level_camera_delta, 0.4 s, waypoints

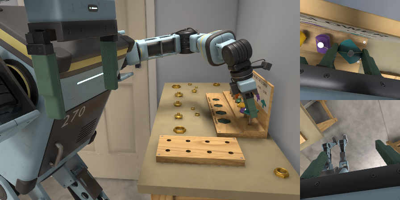R -89 95 305, 0 100 -1, -38 -1 -92, 110. L 335 314 743, 31 95 -4, -13 0 -99, 52. Base. Camera 396, -1 33 94, 100 4 0

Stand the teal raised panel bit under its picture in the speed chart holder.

R500500500501500500500 L500508500500499501490 B500500500
